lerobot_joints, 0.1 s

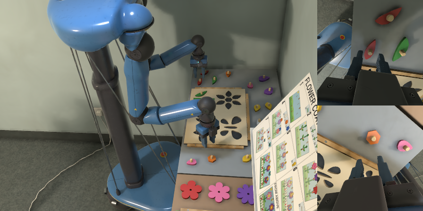R joints 20 -16 128 0 -112 42, 310 -300 72, 0 0 -100, -89 -46 0, 35. L joints 5 -9 119 0 -110 70, 372 239 54, 0 0 -100, 97 -26 0, 34. Torso joints 665. Base. Camera 133 -1282 1185, -1 76 -65, 99 -9 -13
{"right_j1.pos": 20.3, "right_j2.pos": -15.9, "right_j3.pos": 128.1, "right_j4.pos": 0.0, "right_j5.pos": -112.1, "right_j6.pos": 42.5, "right_grip.pos": 37, "left_j1.pos": 4.8, "left_j2.pos": -8.8, "left_j3.pos": 118.6, "left_j4.pos": 0.3, "left_j5.pos": -109.8, "left_j6.pos": 70.5, "left_grip.pos": 37, "t1.pos": 664.9, "forward.pos": 0.0, "left.pos": 0.0, "turn_left.pos": 0.0}

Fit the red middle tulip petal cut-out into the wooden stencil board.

{"right_j1.pos": 20.2, "right_j2.pos": -15.9, "right_j3.pos": 128.1, "right_j4.pos": 0.0, "right_j5.pos": -112.1, "right_j6.pos": 42.5, "right_grip.pos": 37, "left_j1.pos": 4.7, "left_j2.pos": -8.8, "left_j3.pos": 117.9, "left_j4.pos": 0.2, "left_j5.pos": -109.0, "left_j6.pos": 70.5, "left_grip.pos": 37, "t1.pos": 664.8, "forward.pos": 0.2, "left.pos": 0.1, "turn_left.pos": 0.0}
